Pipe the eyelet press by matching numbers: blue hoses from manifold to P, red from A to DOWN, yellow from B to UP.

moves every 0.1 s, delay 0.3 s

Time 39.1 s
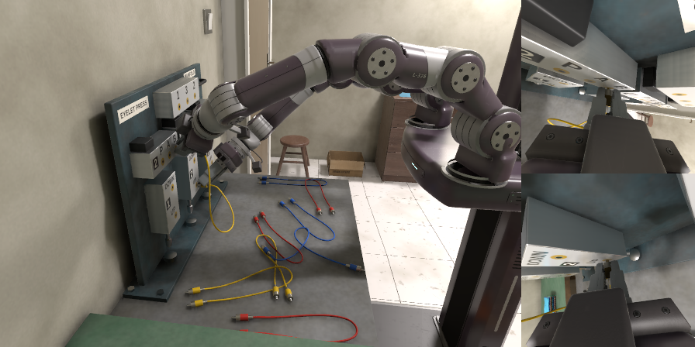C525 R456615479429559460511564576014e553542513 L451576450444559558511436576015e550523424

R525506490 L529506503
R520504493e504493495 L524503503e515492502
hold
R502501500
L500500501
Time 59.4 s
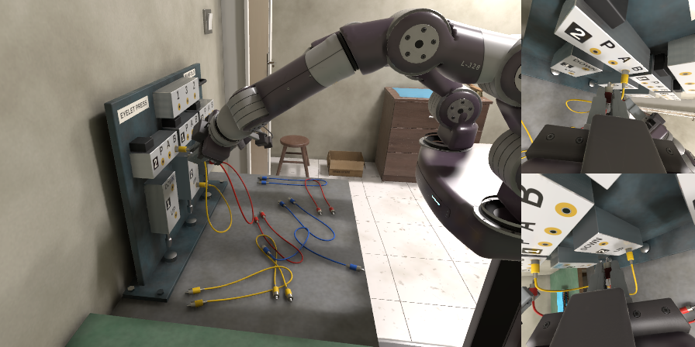C525 R463596478429559460511564576012e559520493 L461576439444560557510436577013e557513395

hold
hold
hold
R501499499 L501499499
R501498498
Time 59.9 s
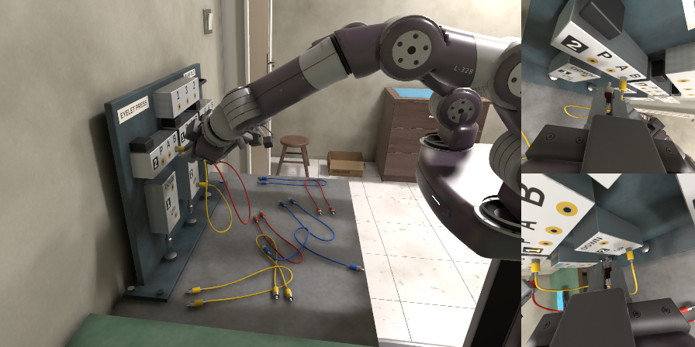C525 R464596478429559460511564576012e559520493 L458576439443559557511436576013e554515396

L501499499
hold
R501499500
hold
hold
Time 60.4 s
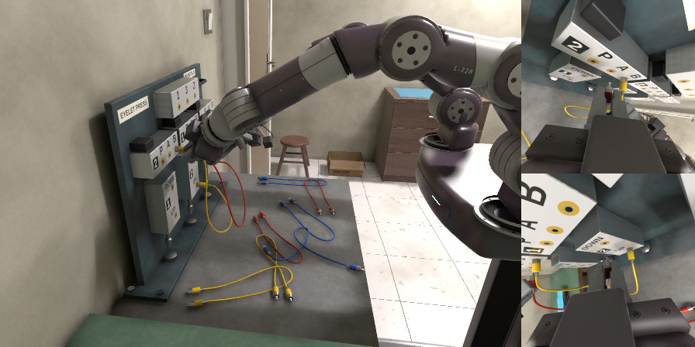C525 R463596478429559460511564576012e559520492 L458576439443559557511436576013e554515396

hold
hold
R500499500 L500499500
R494499501 L495499500
R487499502 L491500501
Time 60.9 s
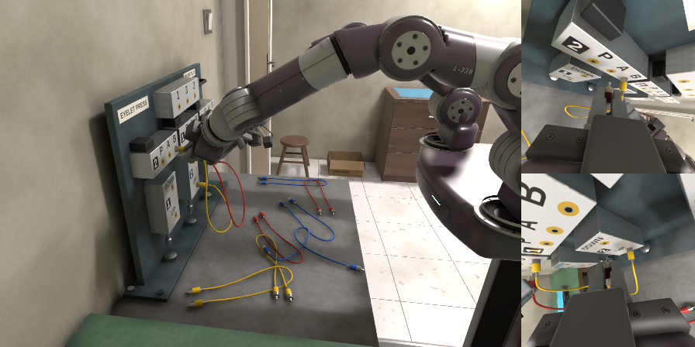C525 R463596478429559460511564576012e559520492 L458576439443559557511436576013e554515396

R487500502 L490500501
R490499502 L491499501
R493498501 L493498501
R495498501 L494498501
R494499501 L493499501
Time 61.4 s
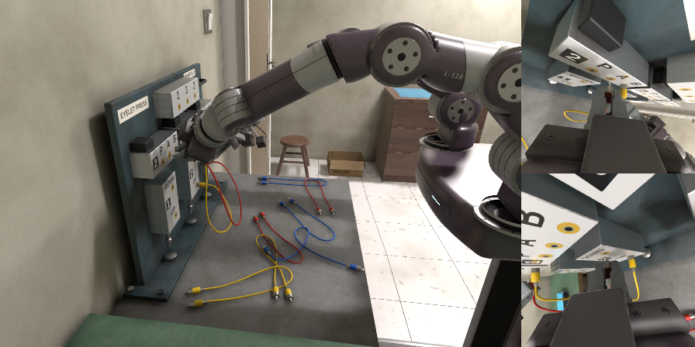C525 R459596479430559460511564576012e556523493 L454576440443559557511436576013e551517396

R492499502 L491499501
R490499502 L489499501
R488499502 L487499502501499501500
L487499502
hold
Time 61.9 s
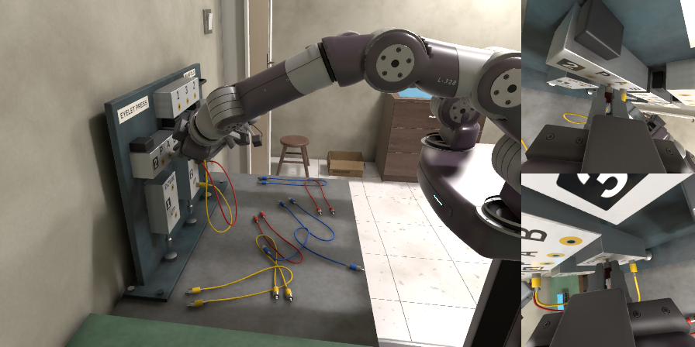C525 R456596479430559460511564576012e554526493 L452576440444560558511436576013e548520396

hold
hold
R495499501 L494499501
R499499500 L499499500
R500499500
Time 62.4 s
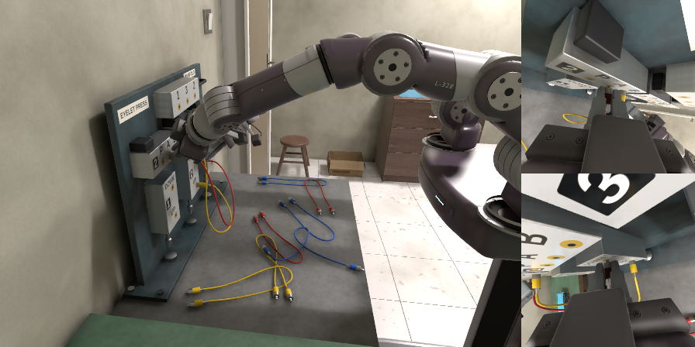C525 R456596479431560459511564576012e554527493 L451576440445560558511436576013e546521396

R500499500500501501510 L499499500500499501510
R499499500500501500506 L499499500500499501506
hold
hold
hold
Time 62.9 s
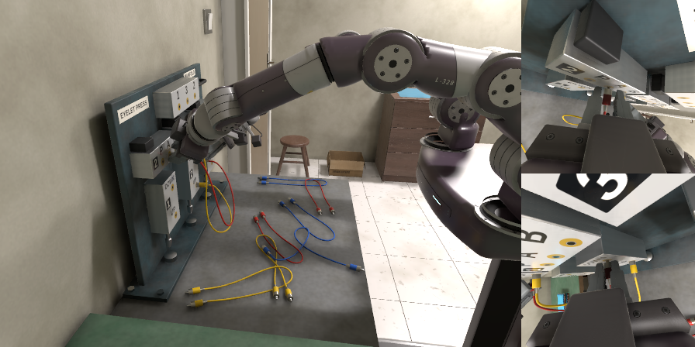C525 R456596479430559460511565576012e554526493 L450576440444559558511436576023e548520396

hold
R503500499 L503500500
R515503494 L515503502
R525506490500500501500 L526506503
R520505492 L521504502
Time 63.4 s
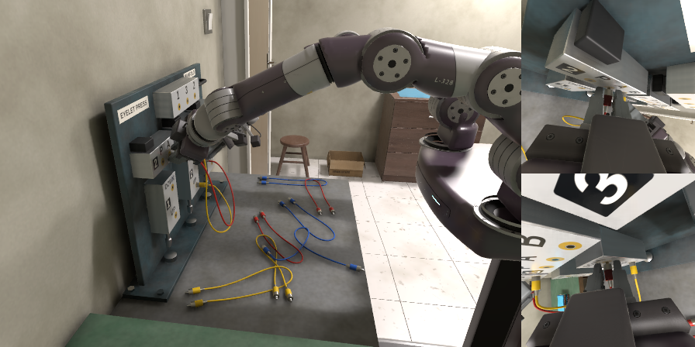C525 R455596479430559460511564576018e554526493 L450576440443559558511436576019e548520396

L509501501
R501501499
hold
hold
L503498500500500500481
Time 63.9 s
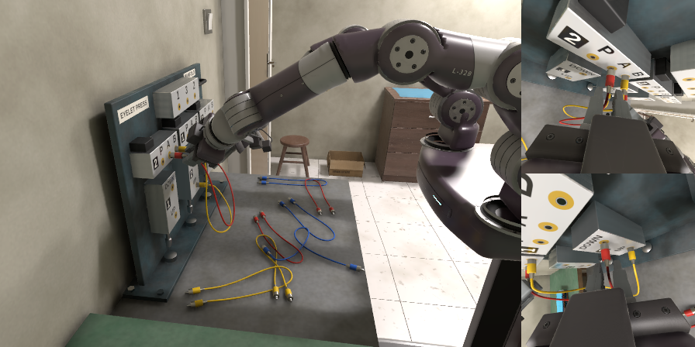C525 R463598476429558460511564576018e558522491 L458578441443558558511436576019e553517397

hold
hold
hold
L501499500
L496499501
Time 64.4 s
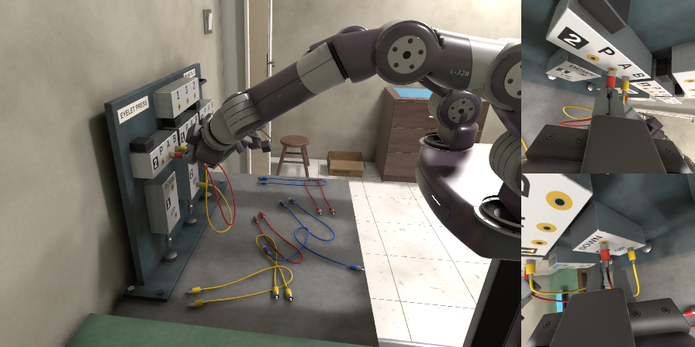C525 R462598476429559460511564576018e558522491 L457578441443559558510436576006e553517397

L491499501
L486498501
L483498502
L483500502
L486502503
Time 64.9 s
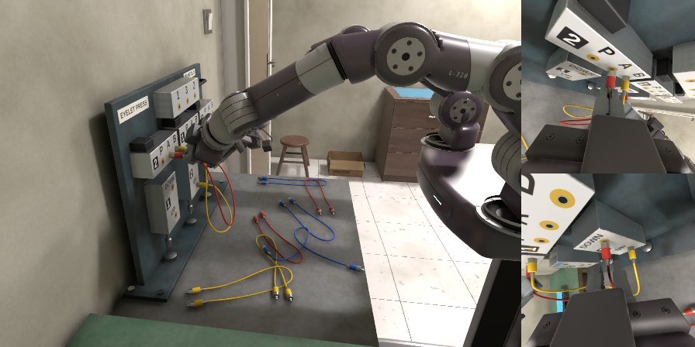C525 R463598476429558460511564576018e558522491 L457578441445560558510436576006e552518397

L486501502
L487500502
L494499501
L501499499
L502499499
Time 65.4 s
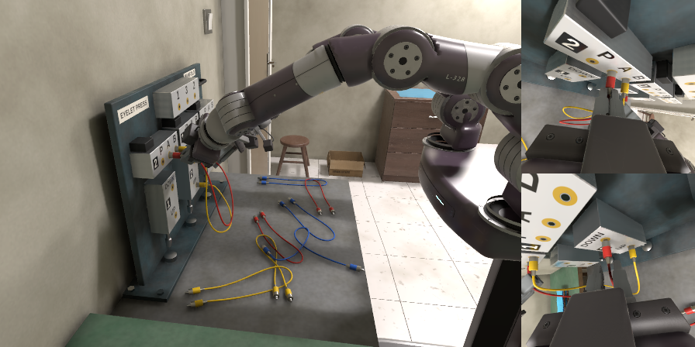C525 R463597476429558460510564576018e557522491 L456578441445560558511436576006e550519397

hold
L502499500
hold
hold
hold
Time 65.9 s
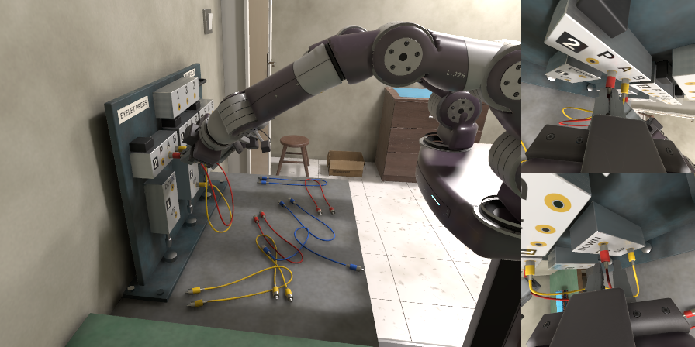C525 R462599476429559460511564576018e557522492 L456579441443559558511436576006e552518397

hold
R502498500
hold
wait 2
R502499499500500500481 L502499499500500500520
hold
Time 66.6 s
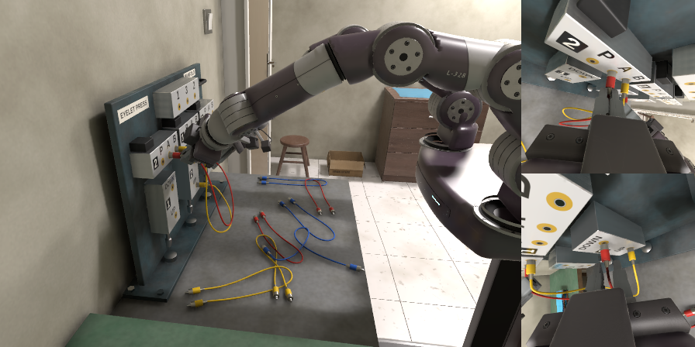C525 R462598476429559460511564576018e558522491 L456579441443559558511436576006e553517397

L502498499
hold
R499499500
R494499501
R489499502
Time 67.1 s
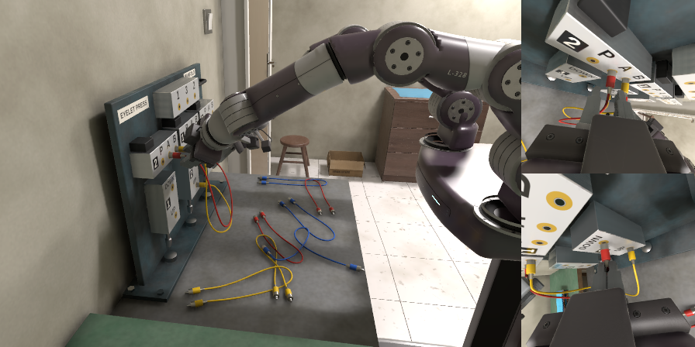C525 R462598476429559460511564576005e558522491 L457578441443559558510436576026e553517397

R485498503
R483499503
R486501501
R487502501
R487501502
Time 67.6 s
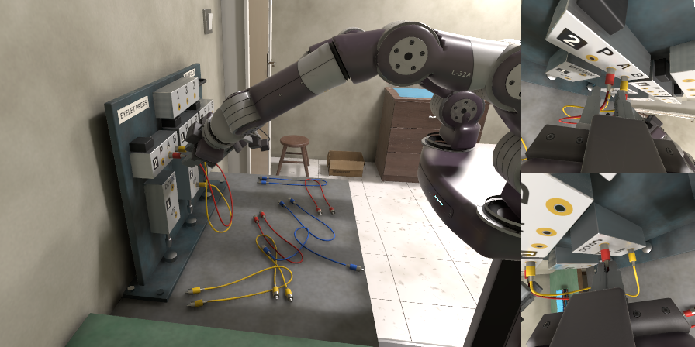C525 R461598476431559459511564576006e556524492 L457578441443559558511436576026e552518397

R491500501
R499499501
R503499500
hold
R503499500
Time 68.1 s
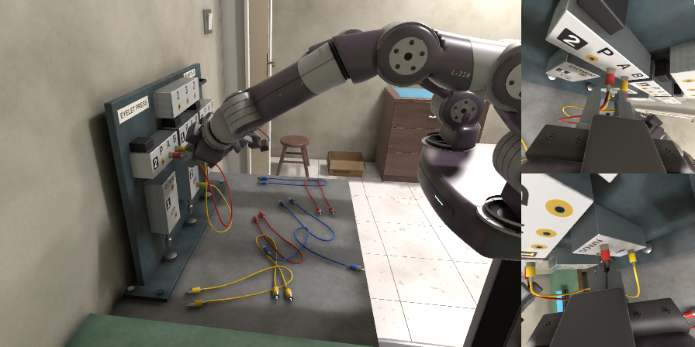C525 R461598476430559459511565576006e556524492 L457578441443559558511436576026e552518397

hold
hold
L502499500
hold
L503498500
L503498500
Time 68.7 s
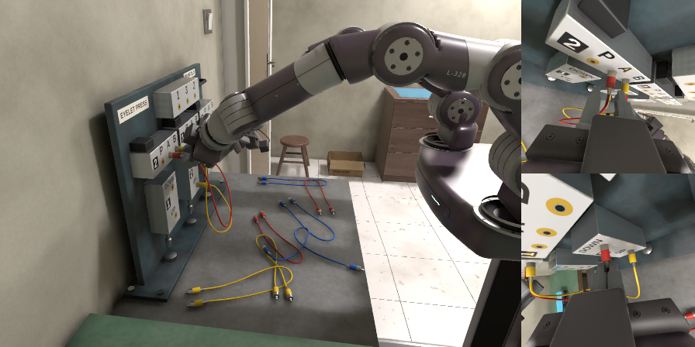C525 R461598476429558460511565576006e557523492 L456578441443559558510436576026e553517397

hold
hold
R504499500500500500520 L502499500
hold
hold
R501498500
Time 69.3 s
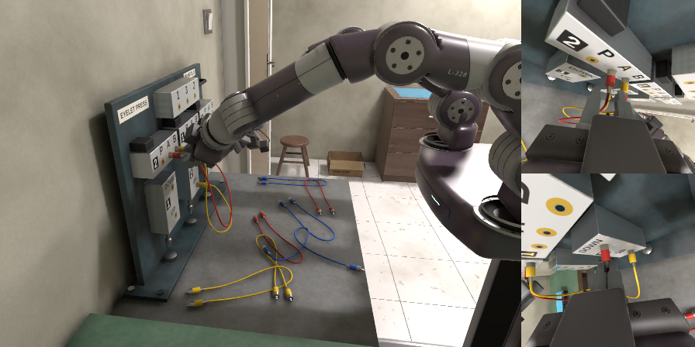C525 R461598476429558460511564576006e557523492 L457578441443559558510436576026e553517397

R502499500 L502498499
R509495502 L511493493
R519489505 L523488487
R532485505 L537484483499499501500
R541486504 L544488481497497501500
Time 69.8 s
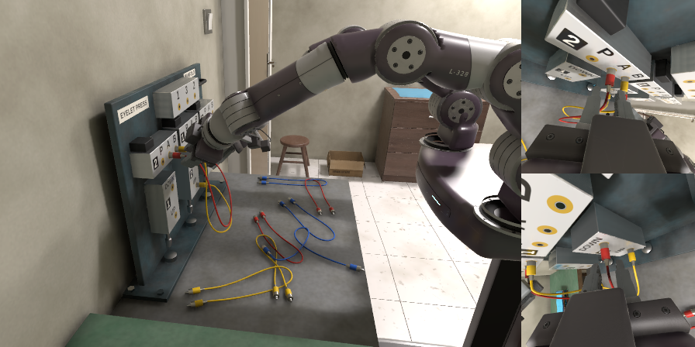C525 R462598476429559460511564576026e557522492 L457578441443559558510436576026e553517397

R545489501500499499500 L540505480494493501500
R543495502 L530524480490489500503
R534506511 L512543479486486500500
R523515522500500500500 L497556477482485499500
R512517523 L489561477479484497500
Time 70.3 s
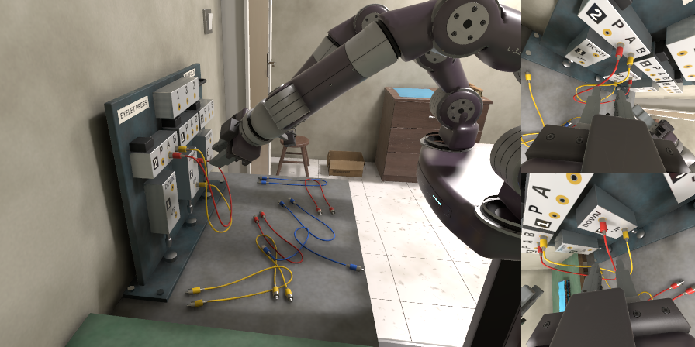C525 R479592479429559460511564576026e568510493 L474574433439560552508439579026e570507393

R505514519 L488560477477485496500
R502507510 L490555478478486496500e467526522
Re500502502 L491551479479488496500e467530522
R502498499 L492550480481490495500
L491549482484493495500
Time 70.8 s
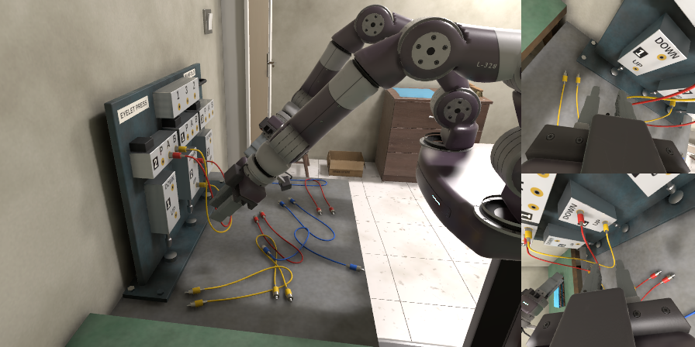C525 R489599489430559460511564576026e571511498 L473605420433574508481472594029e564516400

L492543485489496497500
L493531490495498499500
L497515495
L500504498
hold
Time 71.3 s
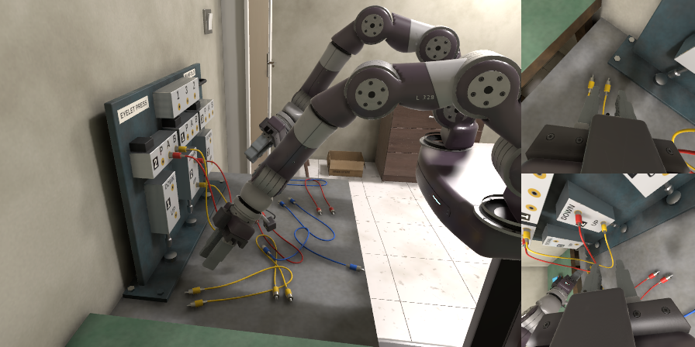C525 R489599489430559460511564576026e571511499 L467630411440577479467500594029e548533408

hold
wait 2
R500499499 L500499499
R500500499 L499499499
hold
hold
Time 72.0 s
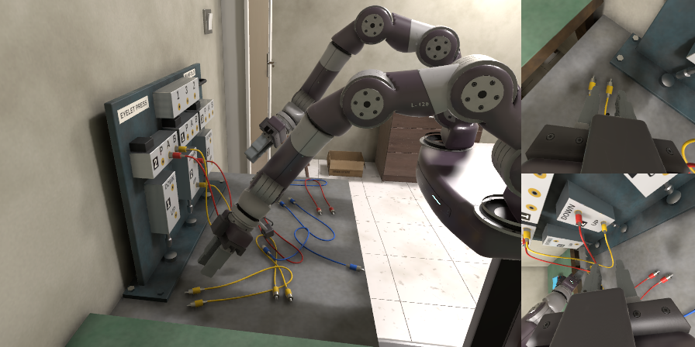C525 R489599489430559460511564576026e571511499 L467633411440577479467500594029e547537408

hold
L492515500500504501500
L484530500500507500500
L485534499500505500500
L490527498
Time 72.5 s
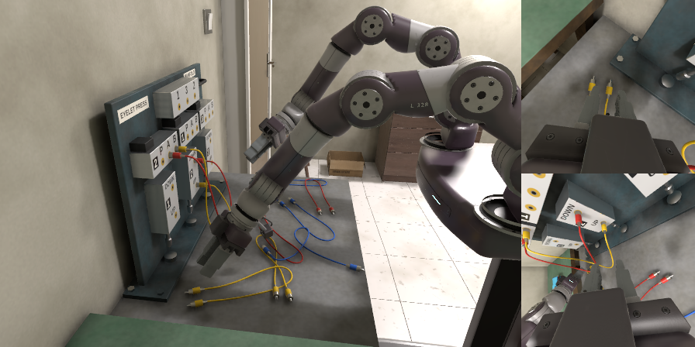C525 R489599489430559460511564576026e571511499 L466633411439577479467500595029e546538408

L496519499
L500511499
L501505500
hold
hold
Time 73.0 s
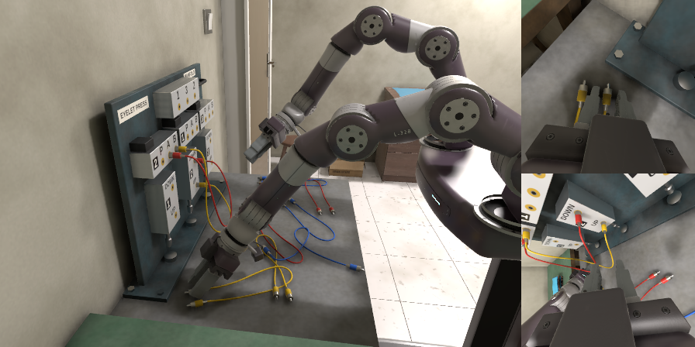C525 R489599489430559460511564576026e571511499 L460647410438577482473500596029e541552407

L502504499500500499472
hold
hold
hold
R501498500 L502502497
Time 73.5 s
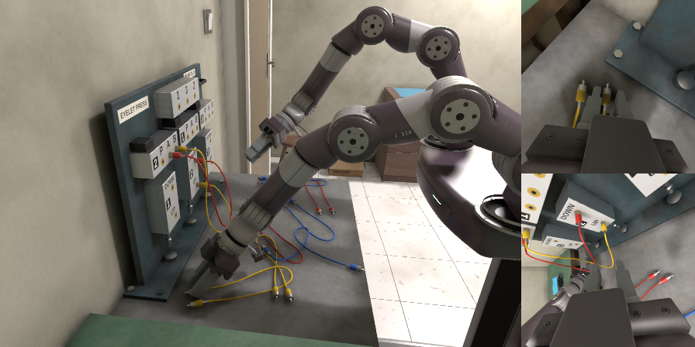C525 R489599489430559460511564576026e571511499 L459648411438576483473500596013e541553407

R507499505 L502489497
R514499512 L503473498500500500500
R522498520 L508454502500501502500
R527498525 L514444506501501503500
R529499526 L520441508502501504500e526454499
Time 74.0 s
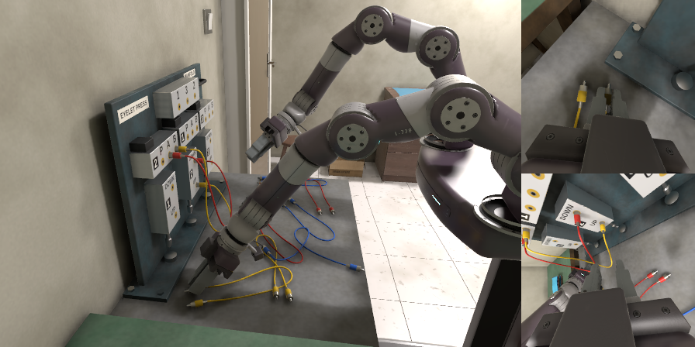C525 R490599491430559460511564576026e572511499 L460645410438576483473500596013e541552407

R527499525 L523442509502501505500
R521500520500500500500 L524443509502501505500
R514499514 L523442509502502506500
R508500507 L521441509502502506500
L518439508503502507500
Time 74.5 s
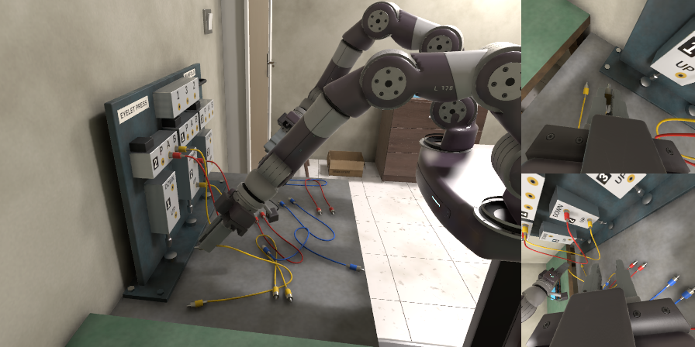C525 R504599504429559460511564576026e579509507 L468616414432572487476495597013e553529406

L516438507503502507500
L515438506503502507500
L513438505503502508500
R501499500 L512437505503502508500e533475489
L511436505503502508500
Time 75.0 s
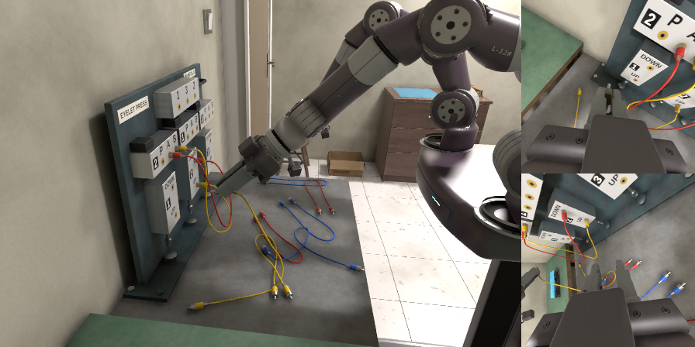C525 R507599507430559460511564576026e581508509 L478585419423563493481488597012e572507403

L510435505503502507500
L510436504503502507500
L509436504503502507500
L508436504502502506500
L507437503502501506500
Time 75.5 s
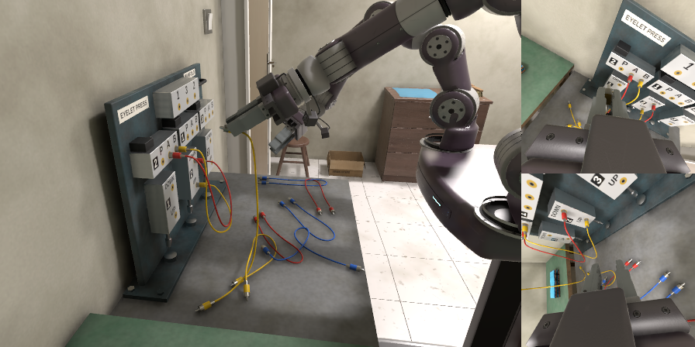C525 R507599507430559460511564576026e581508509 L484551422415552499487480597012e589493397

L505437502502501505500
L504438501502501504500
L503450500501501503500
L501465500
L500481500
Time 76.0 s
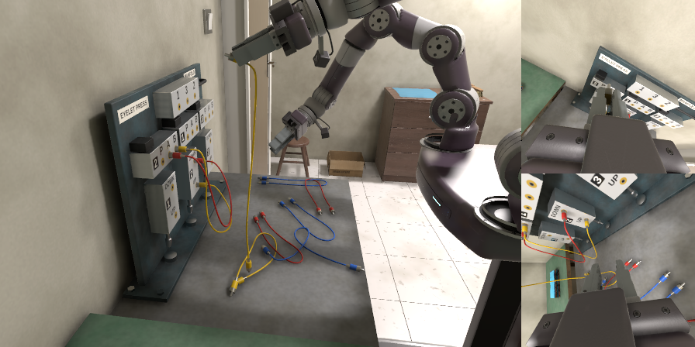C525 R507599507430559460511564576026e581508509 L487518424410543504492475597012e601483392

hold
hold
L502499498
hold
hold
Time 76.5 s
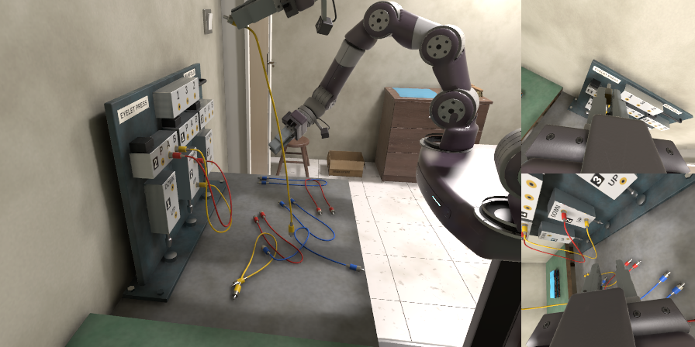C525 R506599507430559460511564576026e581509509 L488506424409541504493475596012e602481391

hold
hold
hold
hold
hold
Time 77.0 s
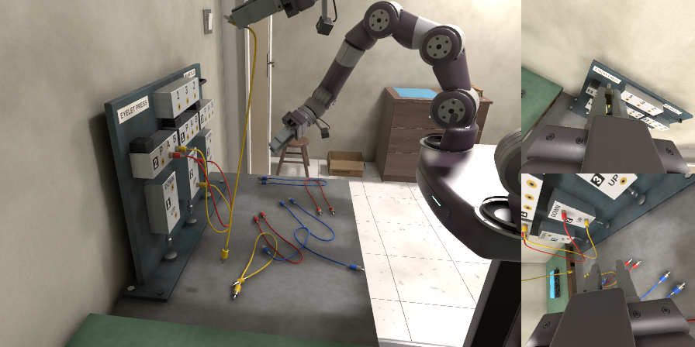C525 R507599507430559460511564576026e581508509 L488506424409541504493475596012e603481391

hold
hold
hold
hold
hold
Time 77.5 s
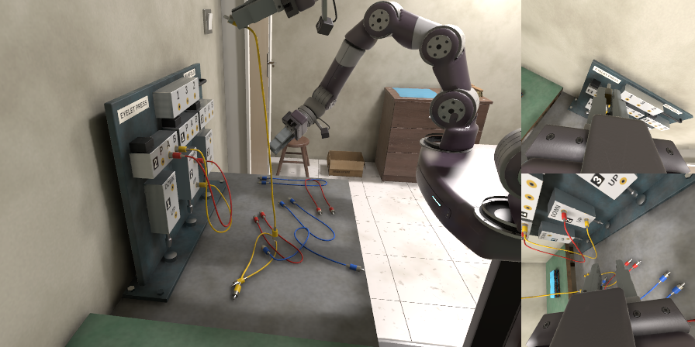C525 R507599507430559460511564576026e581508509 L488506424409541504493475596012e603481391

hold
hold
hold
hold
hold
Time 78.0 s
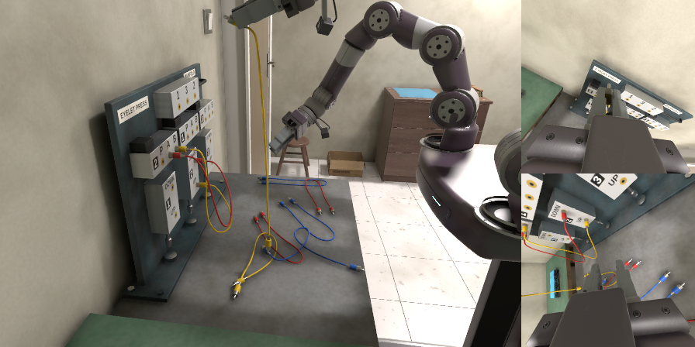C525 R507599507430559460511564576026e581508509 L488506424409541504493475596012e603481391

hold
hold
hold
hold
hold
